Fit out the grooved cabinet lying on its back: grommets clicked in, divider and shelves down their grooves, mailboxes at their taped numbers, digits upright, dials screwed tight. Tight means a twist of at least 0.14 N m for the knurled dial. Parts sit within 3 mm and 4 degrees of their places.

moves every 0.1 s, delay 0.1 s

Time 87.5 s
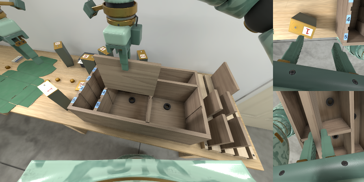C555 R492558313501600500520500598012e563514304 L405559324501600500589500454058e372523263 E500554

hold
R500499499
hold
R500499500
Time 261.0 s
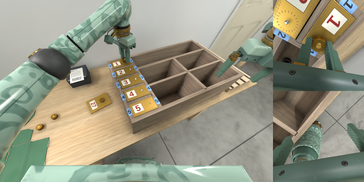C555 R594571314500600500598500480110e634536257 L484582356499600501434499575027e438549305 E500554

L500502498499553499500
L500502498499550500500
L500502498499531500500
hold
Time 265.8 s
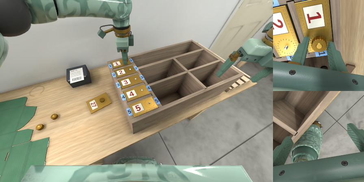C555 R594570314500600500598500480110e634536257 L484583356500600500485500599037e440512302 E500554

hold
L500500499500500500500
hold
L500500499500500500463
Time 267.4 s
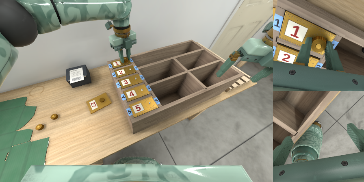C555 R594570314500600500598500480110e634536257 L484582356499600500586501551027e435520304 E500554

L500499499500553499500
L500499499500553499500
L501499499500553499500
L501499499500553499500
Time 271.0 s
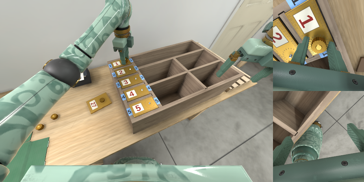C555 R594570314500600500598500480110e634536257 L484583356500600500525500597037e443556304 E500554

L500499499500453501500
L500499499500447501500
L500499500500446500500e489484502
L500499500500446500500
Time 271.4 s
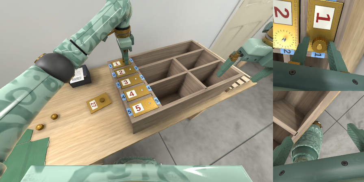C555 R594570314500600500598500480110e634536257 L484583356499600500459500591037e440552305 E500554

L499499500500446500500
L500499499500447500500
L500499500500446500500
L500499499500447500500
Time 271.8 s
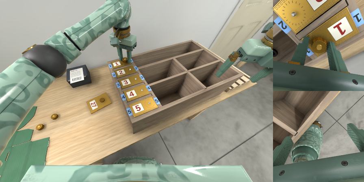C555 R594571314500600500598500480110e634536257 L484583356500600500403500525037e436545306 E500554

L500499499500446500500
L500499500499446501500
L500499500499445501500e499490500
L500499499500445500500
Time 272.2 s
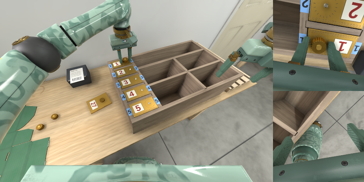C555 R594571314500600500598500480110e634536257 L484583356499600500411499455037e435541306 E500554

L499499499500446500500
L500498500500446500500
L500499500500447501500
L500499499500446500500
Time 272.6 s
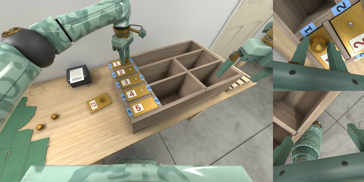C555 R594570314500600500598500480110e634536257 L484583356499600500480500402037e434535306 E500554

L500499499500446500500
L499500500499446500500
L500499500499446500500
L500499499500446500500
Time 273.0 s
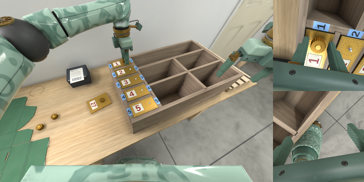C555 R594570314500600500598500480110e634536257 L484583356500600500548500412037e433531306 E500554

L500499499500445500500
L500499499500446500500
L500499500500446500500
L500499500500447500500
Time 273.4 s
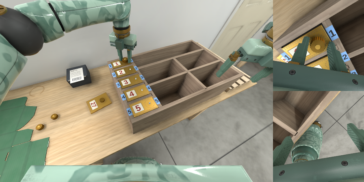C555 R594570314500600500598500480110e634536257 L484583356500600500599500485037e434525305 E500554

L500499500500446500500
L500500499500446500500e504485497
L500499499500446500500
L500499499500446500500
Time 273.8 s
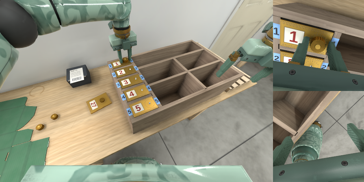C555 R594570314500600500598500480110e634536257 L484583356500600500585500552037e435521304 E500554

L500499500500446500500
L500499500500446500500
L500499500500449500500
L500499499500454500500e508488497
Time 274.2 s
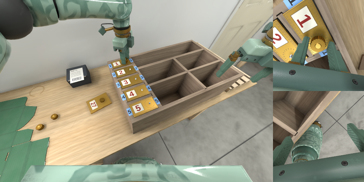C555 R594570314500600500598500480110e634536257 L484583356499600500513500599037e438515303 E500554

L501500499500460500500e511484495
L500500499500470500500e517480492
L500498500500485500500
L500499500500496500500
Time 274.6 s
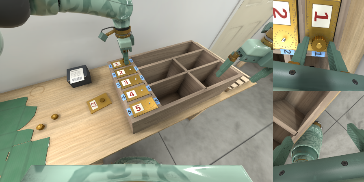C555 R594571314500600500598500480110e634537258 L484583356499600500469500595037e444509301 E500554

hold
hold
L500499499500501500493
hold
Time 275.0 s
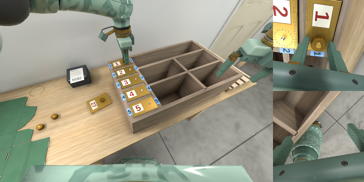C555 R594571314500600500598500480110e634536257 L484583356500600500469500595037e444509301 E500554

hold
L499500499500500500493
hold
L499500499500500500493
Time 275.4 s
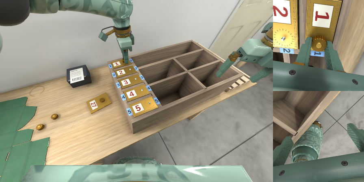C555 R594571314500600500598500480110e634536257 L484583356500600500469500595027e443509301 E500554

L500500499500510500500
Re500499500 L500500499500531500500e485516506
L500500499500548500504
L499500499500553499500e482523507
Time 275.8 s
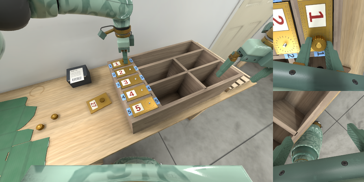C555 R594570314500600500598500480110e634536257 L484583356499600500499500600027e441511302 E500554

L499500499500554499500
L499500500500555500500
L500500500500555500500
L500500500500554500500
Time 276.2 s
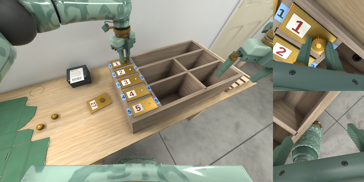C555 R594571314500600500598500480110e634536257 L484583356499600500572501570027e436519304 E500554

L500500500500554500500
L500500500500554499500
L500500500500554499500
L500500499500555500500
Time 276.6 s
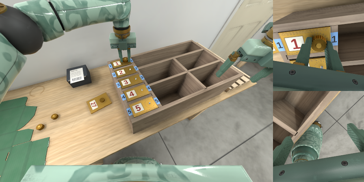C555 R594571314500600500598500480110e634536257 L484583356500600500600500497027e434526305 E500554

L501500499500555499500
L501500499500554499500
L502500499500554499500
L502500499500555499500
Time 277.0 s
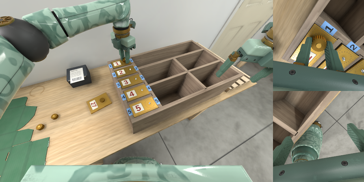C555 R594571314500600500598500480110e634536257 L484583356499600500566501425027e433531306 E500554

L502500498500555499500
L502500498500555499500
L502500498499554499500
L502500498499554499500
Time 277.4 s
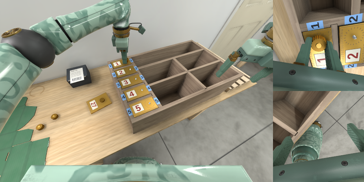C555 R594571314500600500598500480110e634536257 L484583357499600500482500402027e434538306 E500554

L502500498500554499500
L502500497500555500500e502506500
L502500497500555500500
L502500496500555499500
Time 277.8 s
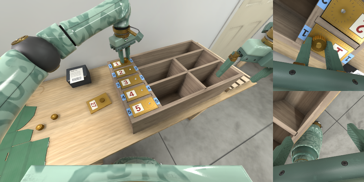C555 R594571314500600500598500480110e634536257 L484583357499600501422500437027e434541306 E500554

L501500496499555499500
L501501496499555500500
L501501496499554500500
L501501496499555499500
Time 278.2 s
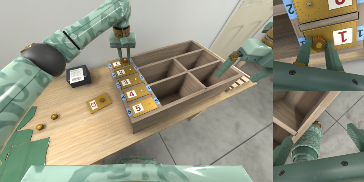C555 R594571314500600500598500480110e634536257 L484583357499600501401499513028e436545306 E500554

L501501497500555499500
L501500498500555499500
L501500499500555499500e503505500
L501500498500555499500
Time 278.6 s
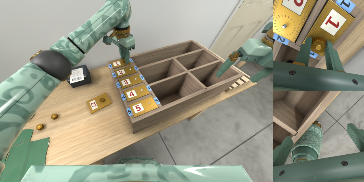C555 R594571314500600500598500480110e634536257 L484583356499600500441499580028e438550305 E500554

L501500498499545499500
L502500498499524499500
hold
hold
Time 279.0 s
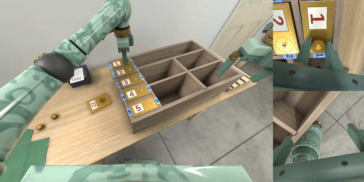C555 R594570314500600500598500480110e634536257 L484583357500600500488500599028e439552305 E500554

L501500498500508500500
L501500498500514500500
L501500498499510500500
L502500498499504500500
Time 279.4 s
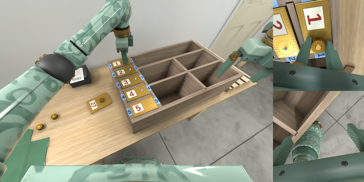C555 R594570314500600500598500480110e634536257 L484583357499600501499499600028e440552305 E500554

hold
hold
L501500498500500499519
hold
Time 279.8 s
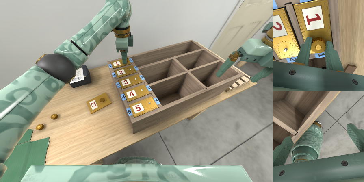C555 R594570314500600500598500480110e634536257 L484583357499600500501500600036e440553305 E500554

hold
hold
L500492499
L500479499
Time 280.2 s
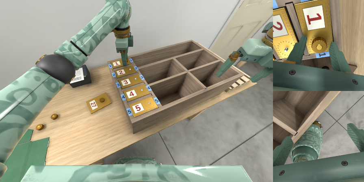C555 R594570314500600500598500480110e634536257 L484583356500600500501500600046e440553305 E500554

L498470497500497500500
L494468493500491500500
L491474491500482500500
L491485491499470500500
